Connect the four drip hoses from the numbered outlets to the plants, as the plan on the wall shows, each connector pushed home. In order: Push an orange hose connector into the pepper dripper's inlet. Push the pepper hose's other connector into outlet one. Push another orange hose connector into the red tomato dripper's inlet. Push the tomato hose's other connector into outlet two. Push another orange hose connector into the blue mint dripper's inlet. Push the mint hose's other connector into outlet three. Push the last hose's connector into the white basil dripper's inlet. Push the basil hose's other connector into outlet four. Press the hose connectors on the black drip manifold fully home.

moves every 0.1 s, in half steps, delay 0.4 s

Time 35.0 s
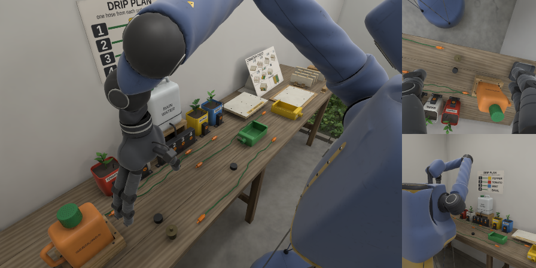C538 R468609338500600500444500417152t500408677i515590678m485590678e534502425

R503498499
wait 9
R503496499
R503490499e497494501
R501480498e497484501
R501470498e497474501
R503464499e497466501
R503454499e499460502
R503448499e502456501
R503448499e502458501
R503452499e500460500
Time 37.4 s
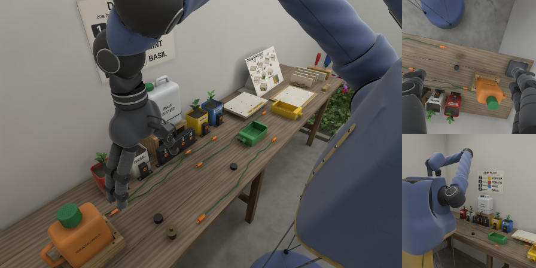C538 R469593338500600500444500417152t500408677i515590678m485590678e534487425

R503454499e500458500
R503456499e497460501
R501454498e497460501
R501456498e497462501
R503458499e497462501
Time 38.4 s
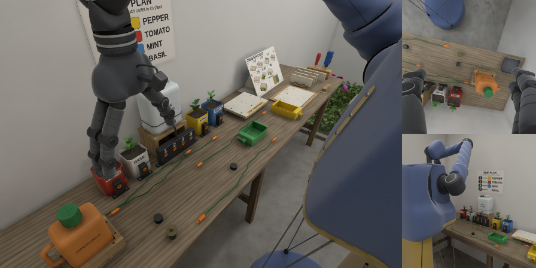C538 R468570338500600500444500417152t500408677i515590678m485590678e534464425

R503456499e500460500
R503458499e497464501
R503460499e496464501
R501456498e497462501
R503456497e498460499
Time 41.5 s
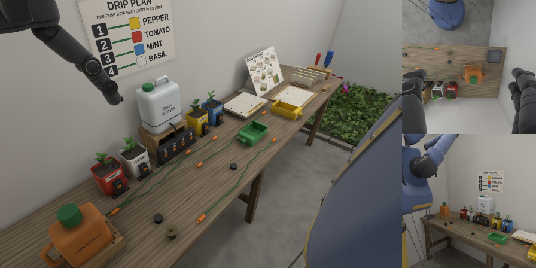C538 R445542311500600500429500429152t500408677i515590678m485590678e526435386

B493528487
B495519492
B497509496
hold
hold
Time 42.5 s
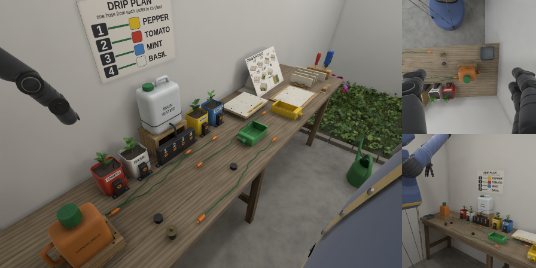C538 R435542302500600500424500435152t500408677i515590678m485590678e521435369

R526536561500498500500t500511500i500489500m500489500
R534546576t500509499i500490499m500490499
R536550583t500507499i500489499m500489499e527522572
R538552584500498500500t500506500i500489500m500489500e532522569
R537552581t500506500i500488500m500488500e532526569
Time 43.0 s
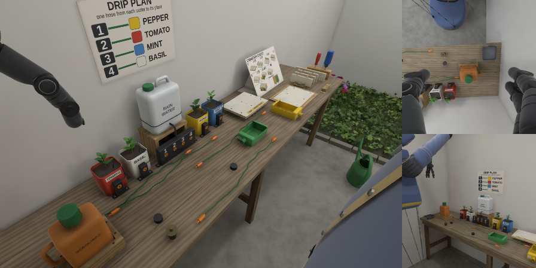C538 R438547309500600500424500435137t500419677i515579679m485579679e523437377

R537554581t500507500i500488500m500488500e530530569
R535552581502498501500t500508500i500488500m500488500
R534554583t500508500i500488500m500488500
R534554583500498500500t500509500i500488499m500488499
R535554581501498498500t500509500i500488494m500488494e536530558
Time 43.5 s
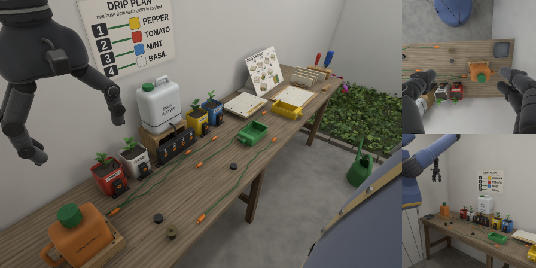C538 R448561332500600500425500434109t500430677i515561678m485561678e532444396

R535554581t500510500i500488488m500488488e536526552
R535552581502498501500t500510500i500487484m500487484e540528553
R535552581t500510498i500489488m500489488e541534555
R535552581502498501500t500512490i500497494m500497494e540534553
R534554583t500512485i500498498m500498498e540536551
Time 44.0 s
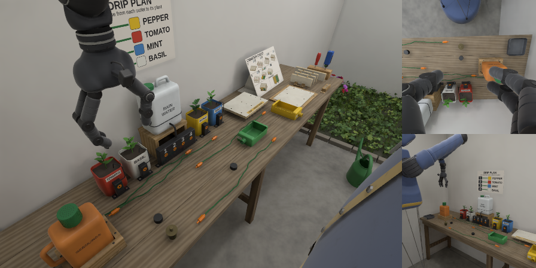C538 R456575353500600500426500432079t500442677i515544674m485544674e540451410

R534554583500498500500t500512485e541536547
R532554582t500509495i500498500m500498500e542536545
R533552580502498501500t500507503i500492498m500492498e541536543
R535552581502498501500t500497503i500499500m500499500e541536541
R535552581t500499496e542536539
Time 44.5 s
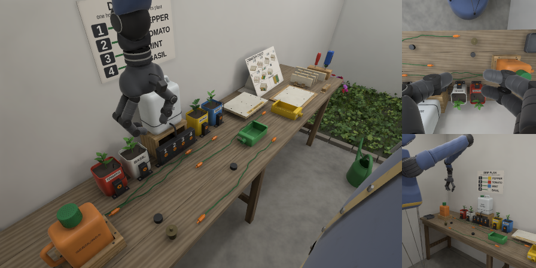C538 R467592379500600500428500431046t500463662i515532660m485532660e554460427

R534552583502498501500t500500495e541538536
R534554583t500499497i500501500m500501500e541540535
R534552583502498501500t500509496i500493498m500493498e540538532
R535552581t500501499i500501500m500501500e538538531
R533552580500498500500i500502501m500502501e537538529
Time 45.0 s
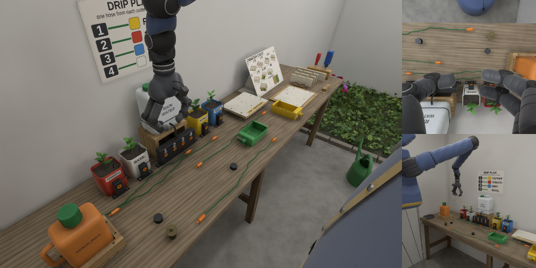C538 R476607401500600500429500429041t500467660i515530660m485530660e565469437

R534554583e543558535
R534552583502498501500t500499501e552572540
R534552583e548566534
R534554583502498501500e540552526
R533554580e543570529
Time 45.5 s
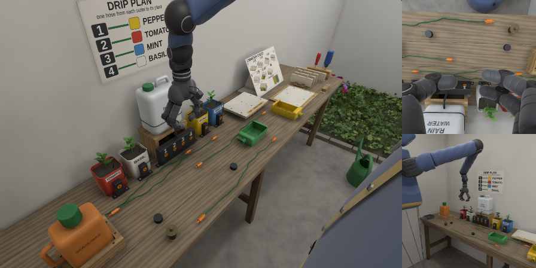C538 R486622425500600499430499428039t500468658i515530660m485530660e577480446

R533552580502498501500e542572526
R536554583e536550518
R534552583e537554516
R533552580502498501500e534570517
R535552581
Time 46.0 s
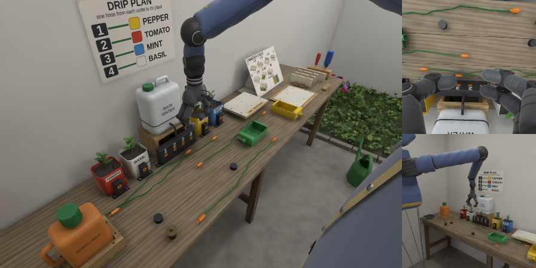C538 R496638448500600499432500427040t500468659i515530660m485530660e589497454

R532552582502498501500
R532554582
R532552582504498501500e517550506
R533554578e517564506
R533556574502498501500
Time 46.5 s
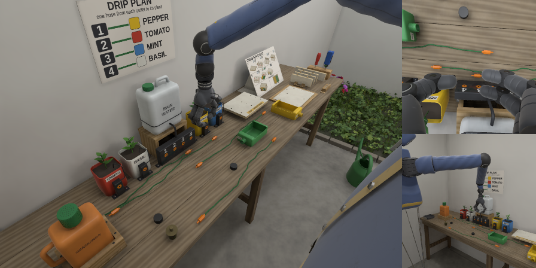C538 R505653471500600499433499426040t500468659i515530660m485530660e597510457

R528560568
R523570558502498501500
R518574548
R514576536
R510570526
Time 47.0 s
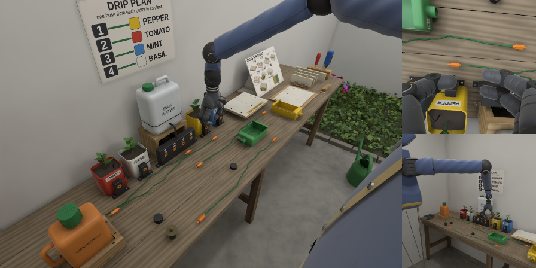C538 R514669492500600499434499425040t500468659i515530660m485530660e600524458

R505554516e488560492
R502530507e498546493
R503508499502498501500
hold
hold
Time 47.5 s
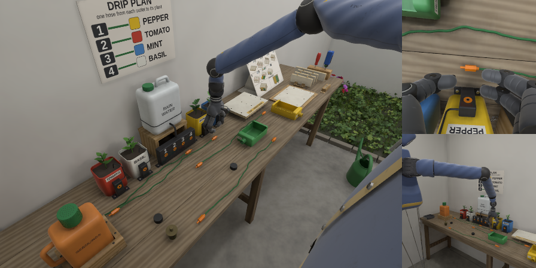C538 R518689502500600499435500424040t500468659i515530660m485530660e596539457

hold
hold
R499496496
R500494494
hold
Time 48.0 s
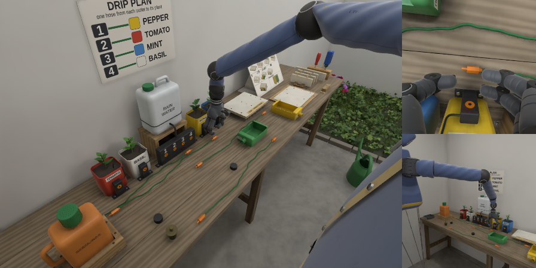C538 R519690503500600500435500424040t500468659i515530660m485530660e596540457

hold
hold
R497520495509502492500
R496542492520504485500
R495550490523504482500
R496542494520504483500
